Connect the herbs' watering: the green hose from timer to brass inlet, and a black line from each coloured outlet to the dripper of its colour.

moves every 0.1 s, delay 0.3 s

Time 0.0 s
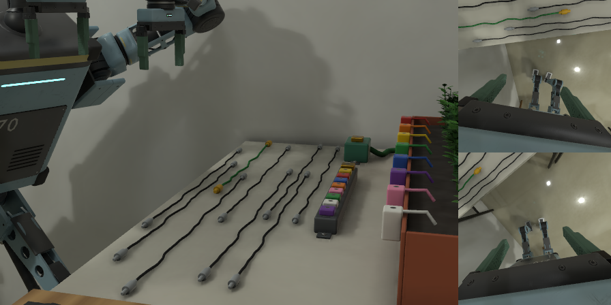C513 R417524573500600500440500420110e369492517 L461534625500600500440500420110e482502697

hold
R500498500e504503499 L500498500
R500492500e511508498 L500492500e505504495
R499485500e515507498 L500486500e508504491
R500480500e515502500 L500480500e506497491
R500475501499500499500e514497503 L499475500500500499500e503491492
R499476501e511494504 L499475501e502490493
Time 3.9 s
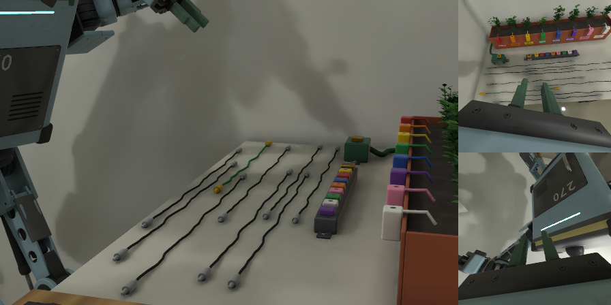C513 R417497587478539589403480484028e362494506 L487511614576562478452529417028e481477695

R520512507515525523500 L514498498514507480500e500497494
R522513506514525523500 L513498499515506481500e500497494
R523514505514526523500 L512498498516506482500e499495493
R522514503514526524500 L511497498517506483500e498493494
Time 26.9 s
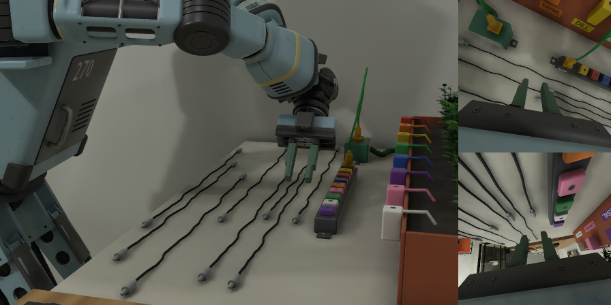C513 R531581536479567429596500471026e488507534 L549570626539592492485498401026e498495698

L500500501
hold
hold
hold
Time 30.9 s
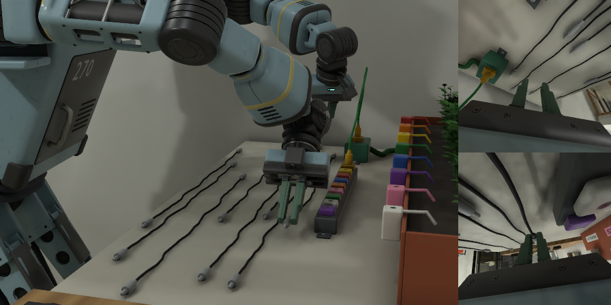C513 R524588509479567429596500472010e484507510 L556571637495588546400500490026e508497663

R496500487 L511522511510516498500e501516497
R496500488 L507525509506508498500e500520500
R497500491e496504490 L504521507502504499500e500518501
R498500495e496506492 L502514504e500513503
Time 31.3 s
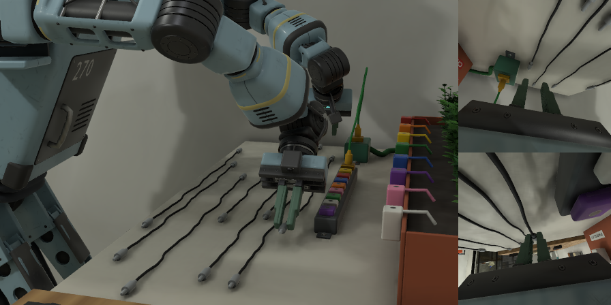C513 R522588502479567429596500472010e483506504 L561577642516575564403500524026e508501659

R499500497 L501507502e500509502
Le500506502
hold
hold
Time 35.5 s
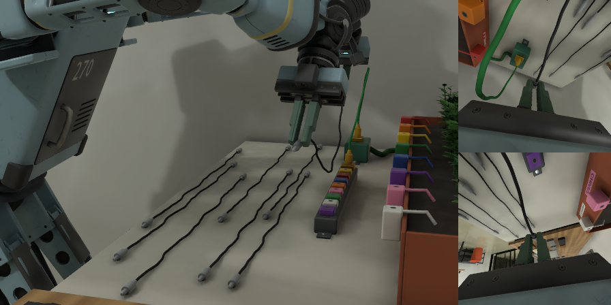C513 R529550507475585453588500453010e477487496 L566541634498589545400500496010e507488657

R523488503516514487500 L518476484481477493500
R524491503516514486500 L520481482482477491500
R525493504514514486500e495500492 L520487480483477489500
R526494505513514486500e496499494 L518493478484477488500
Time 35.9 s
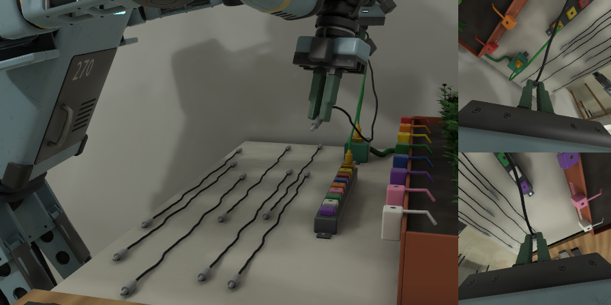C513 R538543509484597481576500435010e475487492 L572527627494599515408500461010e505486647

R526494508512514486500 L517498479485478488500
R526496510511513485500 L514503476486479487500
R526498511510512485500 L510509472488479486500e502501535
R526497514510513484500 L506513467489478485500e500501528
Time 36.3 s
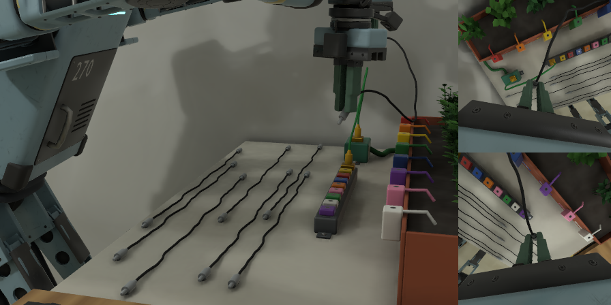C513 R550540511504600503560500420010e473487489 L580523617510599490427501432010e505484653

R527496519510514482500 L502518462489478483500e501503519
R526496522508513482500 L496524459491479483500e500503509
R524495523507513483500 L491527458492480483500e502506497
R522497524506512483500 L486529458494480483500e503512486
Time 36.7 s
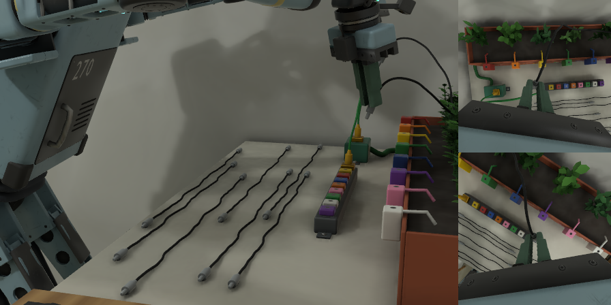C513 R561539517530594514543500410010e471489486 L584529603537591482453501412010e506485664

R520499524505512484500 L483531459496480484500e503515474
R517504524504510486500 L480534462497483486500
R515508523503508489500 L477538465498487488500
R512514522502505493500 L474540470499491492500
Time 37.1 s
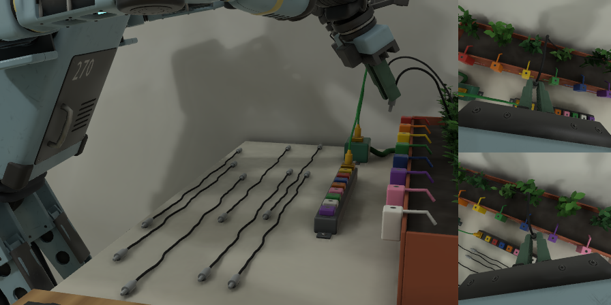C513 R572538528555582514525500403010e472490486 L578541584563577489482501402010e507490658

R510521519 L471544475500496496500e498523471
R507527514500501499500 L472544483e498522480
R504529509 L475540491e498520489
R502525504 L481531497e499516495
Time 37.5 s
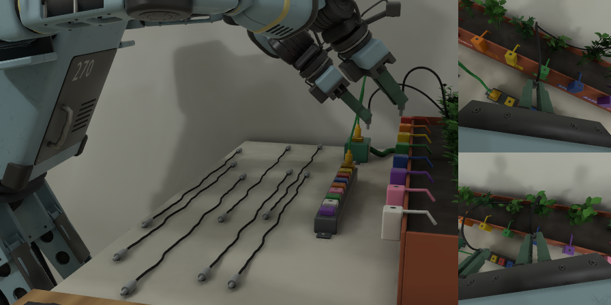C513 R577544537565575512517501402010e476493491 L566559571573568497496500400010e507499644

R501517502 L487520500e499510498
R500511500 L492512501
L497504501
hold
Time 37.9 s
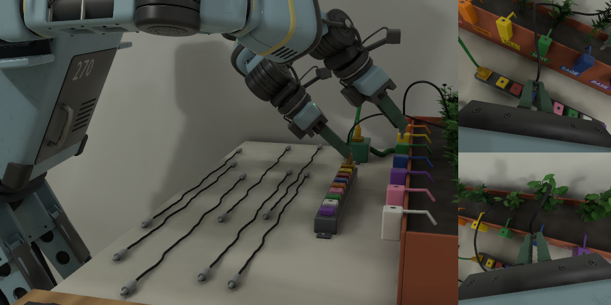C513 R578554540566574511517500401010e478498494 L557573568573568497496500400010e506506641

R500500500
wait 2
R499505499 L499506501
R499511499 L498511501
R500513499 L499512500
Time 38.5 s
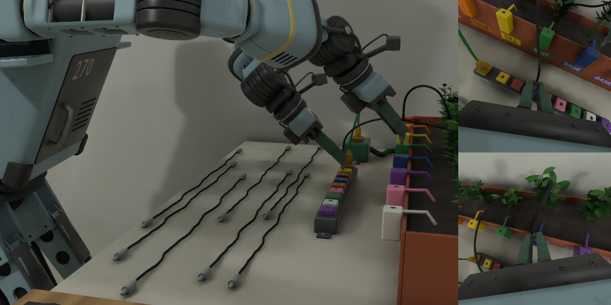C513 R578555540566574511517500401010e478499494 L557574568573568497496500400010e506507641

R500510499 L500510499
R500510500 L500511500
R500510500 L500511500
R500509500
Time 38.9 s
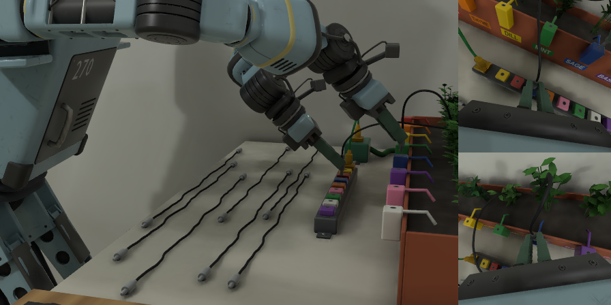C513 R578559540566575511517500401010e478501494 L556578569573568497496500400010e505510640

hold
L500506501
hold
R501507500500501501500 L500507501500501502500
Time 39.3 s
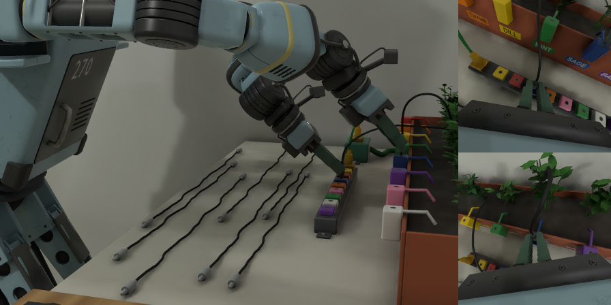C513 R578561540567574511517500401010e478502494 L556580568574567497496500400010e505512640

R501512500500508501500 L500511501500507502500e502500507
R501517500500515502500e507502513 L500516501500514502500e503500514
R501520500499518502500 L501519501501518502500e503502519
R501522500500515503500 L501520501501516503500e503504516
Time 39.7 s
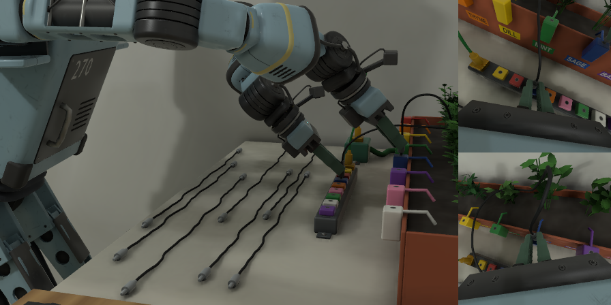C513 R578561540568573508512500401010e478502495 L556581568574567493491500400010e506511641

R501523500501502503500 L501518501501503504500
R501523500501489504500 L501517500502490504500
R501520500500483505500 L501513500501483505500
R501519500499483505500 L501509500500483505500
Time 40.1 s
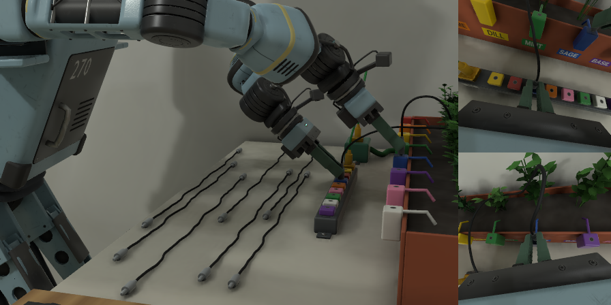C513 R578563540570571496494500400010e480503499 L556582568573565480474500403010e507511647

R501513500500489504500 L501508500501489504500
R500508500 L501507500
R500503500e501495502 L501503501
R500498500 L500499501
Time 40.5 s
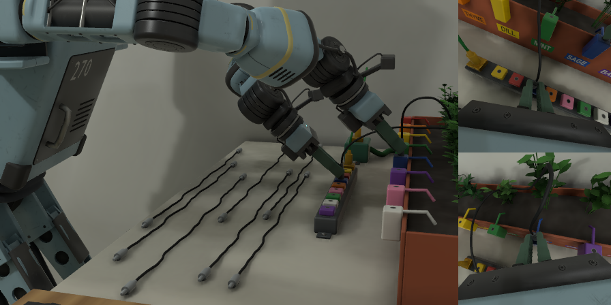C513 R578563540568572511516500401011e478503494 L556582568575566497495500400010e505513640

L500498501
R500497500
hold
hold
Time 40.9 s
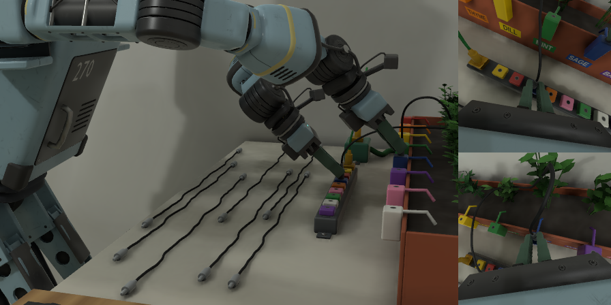C513 R578563540566574511516500401011e478502495 L556582568573568497496500400010e506512640

R500497500500500500513 L500498501500500499514
hold
hold
hold
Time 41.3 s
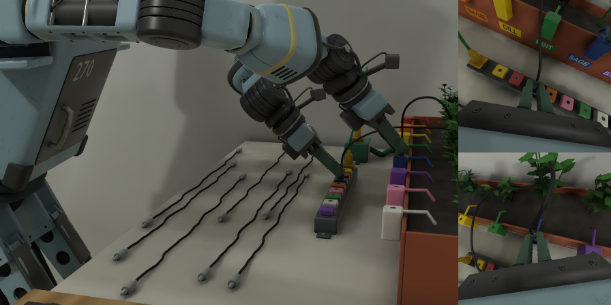C513 R579562539566575511517500401016e478502495 L556582568573569497496500400010e505512640

R498500499 L497499499e500495498
R494493498 L493491500
R487485495500499500500 L487481502500502502500
R480480491499498501500 L482474505500505506500
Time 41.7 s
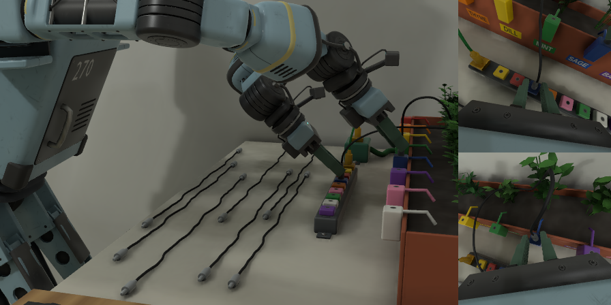C513 R578562539566575511517500401024e478501494 L556581569573568497496500400024e505511640

R474478486498496506500 L481473506501510511500
R469483482497491513500 L483480507503516516500e503476528
R466488479495487518500 L486485507504521519500e502480527
R465491478494486520500 L488488508506522520500e500484525
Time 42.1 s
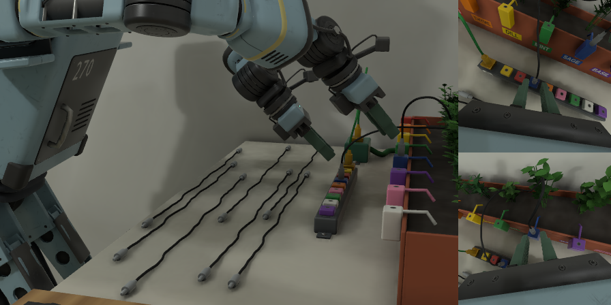C513 R570553535563577512520499402024e473495487 L549570570567574492488500401024e507503648

R465495476493485520500 L488491510507522520500
R465497473492485520500 L490491512509522519500
R464501470491485520500 L491493514511521518500
R464503468489485519500e496493497 L492493514512522517500
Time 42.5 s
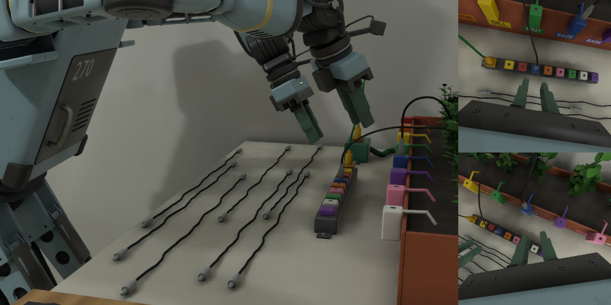C513 R555548526537592515539499408024e467490481 L543564574538591482456500410024e507495658

R464506466488485518500e494493496 L493496515513522516500
R464507465488485517500e495494496 L494498517514522515500
R465509464487485517500 L496499518516522513500
R466512463485486516500 L497501519517522512500
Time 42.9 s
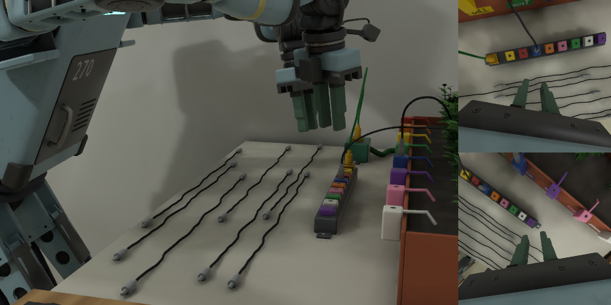C513 R539550512507600504559499419024e465488478 L540562581509599491430500429024e507495657

R467514463484486515500 L498502519518521510500
R468516464484485514500 L500505520518521509500
R471518465483485513500e497501497 L501507520519522507500
R473519466483486512500e498500498 L502508519520522505500
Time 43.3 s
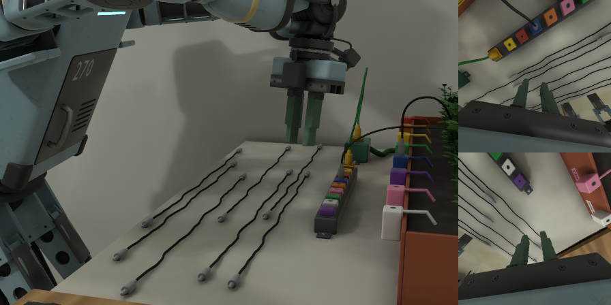C513 R524554496485597482575500434024e462487476 L538562589492598517410500456024e507496648

R476520468482486511500 L504510518520522503500
R478522469481486510500 L505512518520522502500e495506478
R480525472482486508500 L506514517521522501500e493506480
R482530473483487507500 L506518516521521499500e494510482
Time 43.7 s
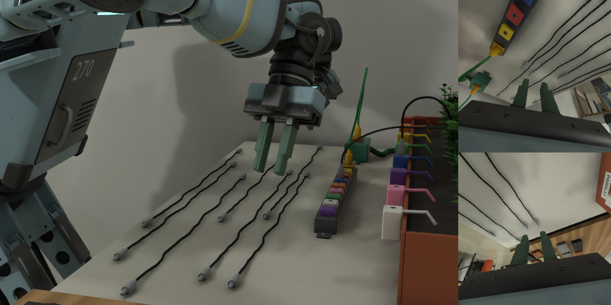C513 R511563481475585454588500452024e461488474 L539565598494588547401500488024e505499637

R485534477487491505500e500526496 L505526515517518498500e496515488
R489534483494495502500e497531493 L505533514511512498500
R493530489e496526494 L504532511505505499500
R497522494e497520496 L502527506
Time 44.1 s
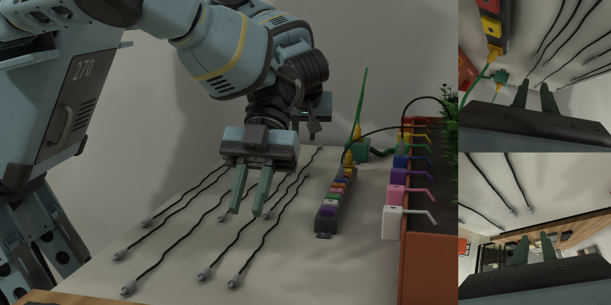C513 R504575469477568430595500470024e462495474 L542574605513570570402500519024e503504630

R499512498 L501516503
R499505500 L500507501
R500502500
hold
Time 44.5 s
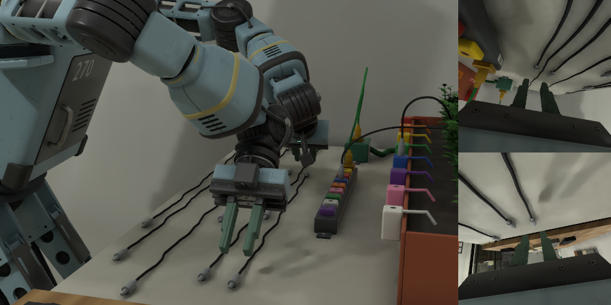C513 R502585466478567429596500471024e460504472 L543585608517567572403499524024e502511629

R500501500
hold
hold
hold
R500504498 L503507506500504499495
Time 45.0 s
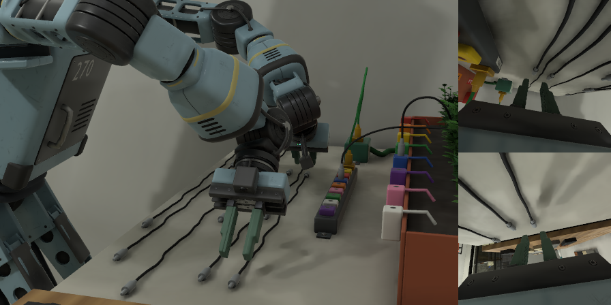C513 R502586466478567429596500471024e460504472 L543585608517567572403500524024e502511629

R499507495 L506514511500506499500
R499509495 L505516508500504500500
R500509495 L502514503
R500511497 L501509500
R500512499 L502504499
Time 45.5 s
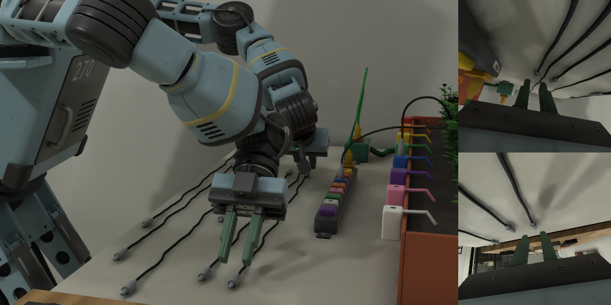C513 R501588465478567429596500471024e460505472 L545590611522567571404500529019e503513631

R500511500e500512501 L502505499
R500509500e497512499 L501508500
L500506500
R500503500500499500500
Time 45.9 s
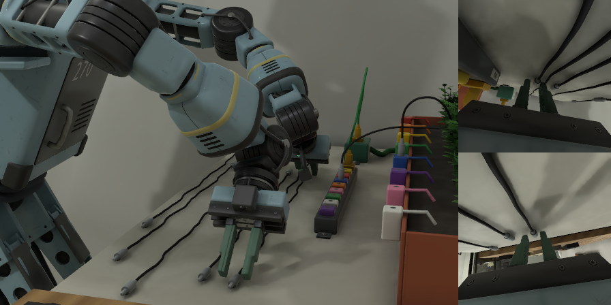C513 R501593464478567429596500471024e460509472 L545593611522567571404500529019e502516630

hold
hold
hold
R500503500501500500476 L500503500500501500481
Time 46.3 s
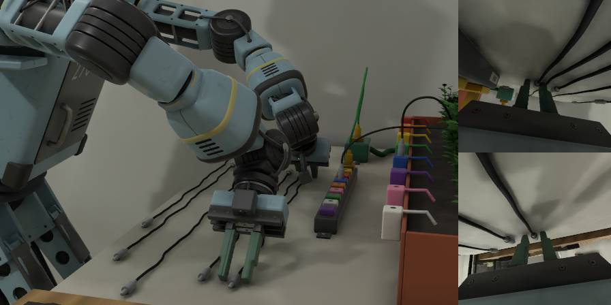C513 R501594464479566428596500471024e460511472 L545594611522566571404500529019e501517629

hold
L501503500499500500500
R501503499
hold
hold
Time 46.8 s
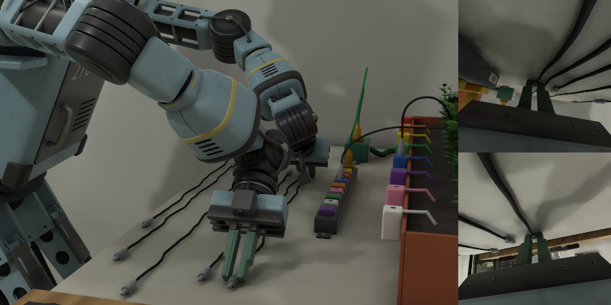C513 R501594464479567428596500471010e460511472 L545594611522566572405500530011e501517629

R502496500 L501495497
R502488502 L501484495
R503476505500500500500 L500468493
R503468507 L499459491e503471500
R506461507 L500450489499499501500e502467498
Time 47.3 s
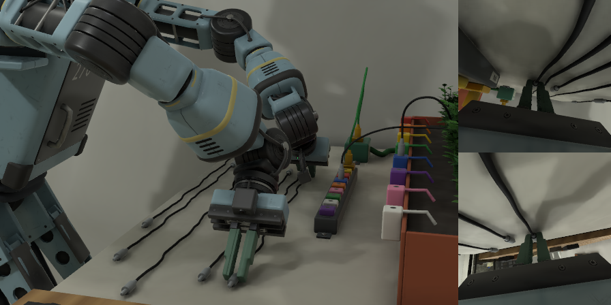C513 R502591464479567429596500471010e459509471 L545591610522567571405500530011e502514630

R508456507501501500500 L501445487497498501500e501466500
R511453508504504499500 L503443486492495502500e500465506
R512454508507507498500 L505446486487492504500e500470507
R516454508511511496500 L509449485481488504500e500475510
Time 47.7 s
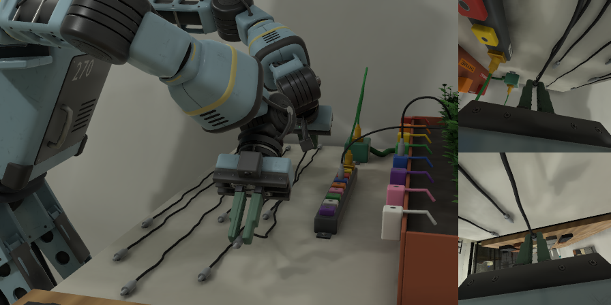C513 R504575467479568429596500471010e458501470 L545569605521568570404501529011e503500631

R519457507515514493500 L511455484476486504500e501480511
R522465505517516491500 L515464483474485503500
R525473503518517490500 L518472482474485501500
R527480503517517489500 L520480481474485499500
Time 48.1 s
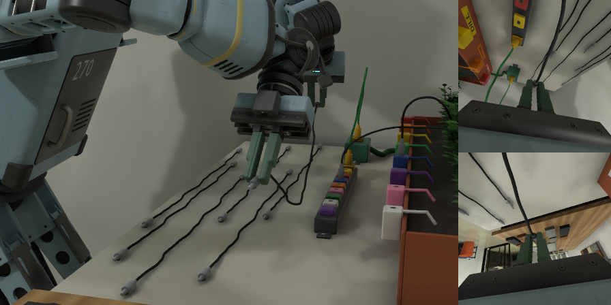C513 R511555471474580446590500456010e457492470 L549547598506586550401500512011e503489635

R528484503516517488500 L521484480474485498500
R529488504515517486500 L522489480474485497500
R529491505514517485500 L522493480474485495500
R529494508513516485500 L522496481475485493500e505502528
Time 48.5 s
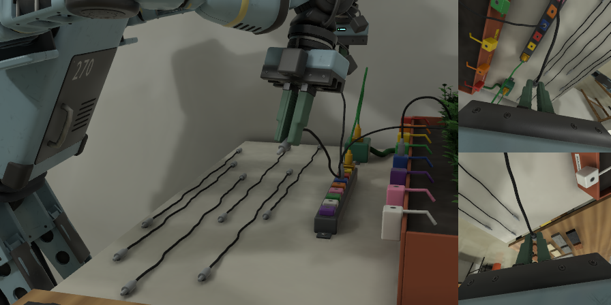C513 R523545472478594475575500434010e459491472 L557537590499599513401500489011e504487638

R530496511512516484500e500501500 L522498483475485492500
R529499516511517483500e498502497 L520500486475485491500
R528500521510517482500e495504494 L519503490476485489500
R528504529509517481500 L518504492477485487500
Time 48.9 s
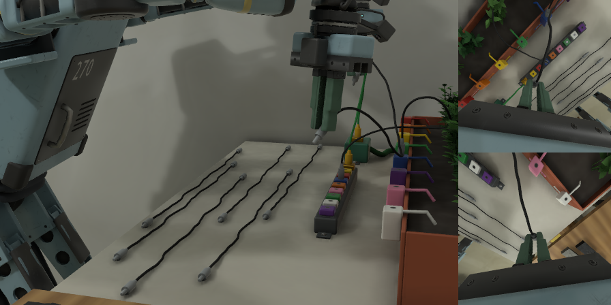C513 R536542476498600499556500417010e460492473 L567534582509597476406500466011e506488648

R527506536508518480500 L515506494479486488500
R524510545507518480500 L512510496486491491500
R521511551505517480500 L510513497493496495500
R517514555504516480500e502506501 L508516496497498498500
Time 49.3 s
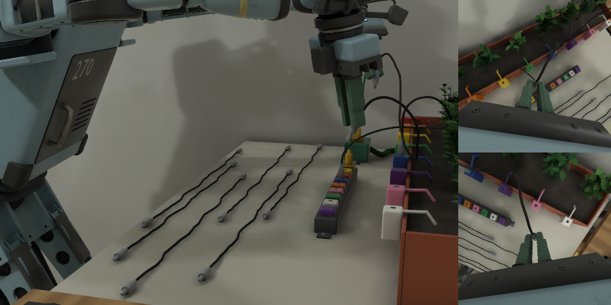C513 R548543488527596509532500405011e457495470 L575535578533580449416500445011e507494665

R513517556503515481500e509505507 L506518495
R507520554502513484500 L506518494
R502523553501511487500 L507519492
R495530549501507492500 L507521489
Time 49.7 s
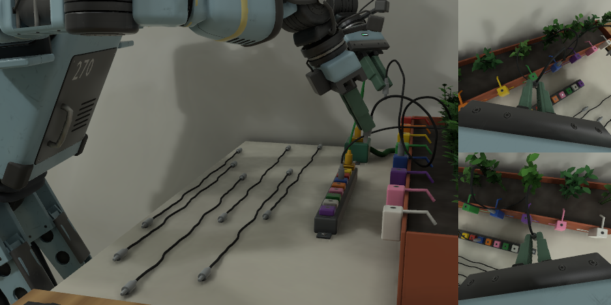C513 R556549511556583503507499400011e459498471 L579542576539574446419500441011e507499666

R490535543500504496500 L508521487
R486536532e512518514 L509517486
R483534523e507517510 L509515486
R485527513e502514504 L507511489
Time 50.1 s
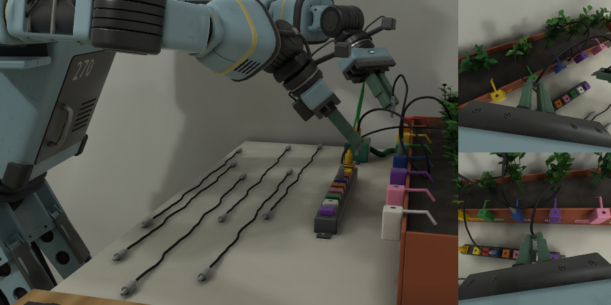C513 R555562533567574497496500400011e467506479 L582550572539574446419500442011e508505658

R490519506 L505506492
R495509502
R497503501 L501501499
R499501500
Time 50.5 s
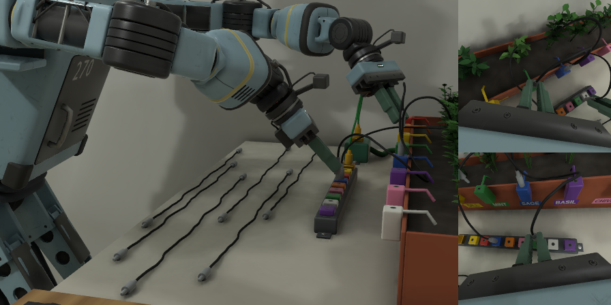C513 R549574540567574497496500400011e469512481 L585555567539574446419500442011e507509649

hold
hold
hold
hold
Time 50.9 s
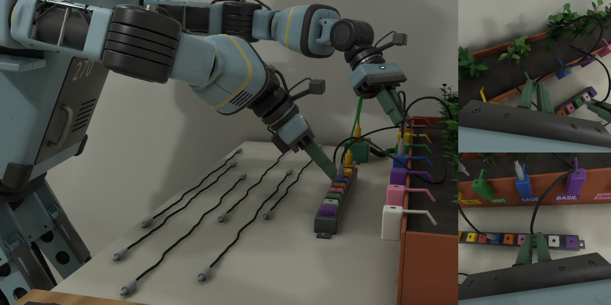C513 R548575540567574497496500400011e469513481 L585556566539574446419500441011e507509649

hold
hold
R501505500 L500505499
R501510499 L500509498
R500512500 L499511498
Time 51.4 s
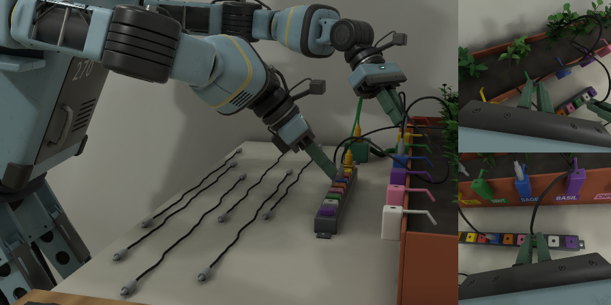C513 R548575540567574497496500400011e469513481 L585556566539574446419500441011e507509649

R500511500 L500510499
R500511500 L500511500
R500510500 L500511500
R501508500
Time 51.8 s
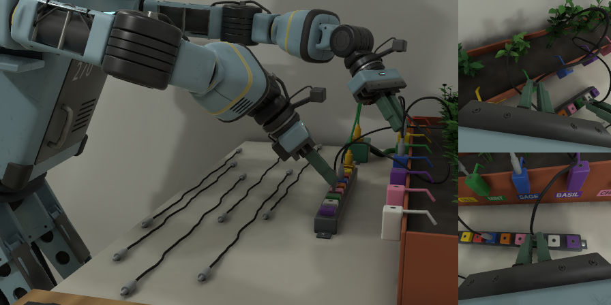C513 R548579540567574497496500400011e469516482 L585560566539574446419500442011e507511648

R501507500 L501508500
hold
hold
R501510500501507501500 L501512500501492501500e500496498
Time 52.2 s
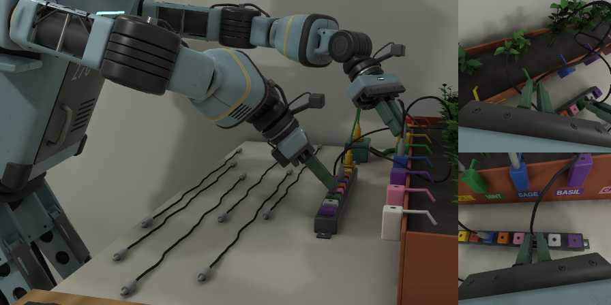C513 R548581540568574497496499400011e469517482 L585561566540573445419500441011e507512647

R501515500501515501500 L500516500501485501500e501492499
R501518500500518502500 L500517500501482501500
R501520500500516503500e511511519 L501519500501484502500
R501517500501503503500e503504505 L501520499502497503500
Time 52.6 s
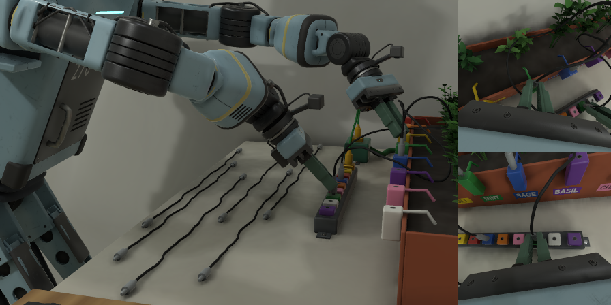C513 R548581540568573489485500401011e470519485 L585562566547573450426501433011e507510648

R501516500502489503500e494501491 L501521499503511504500
R501512500501482504500 L501521499503518504500
R500508500501482504500 L501521499502516503500
R500507500501488503500 L501519499502503502500
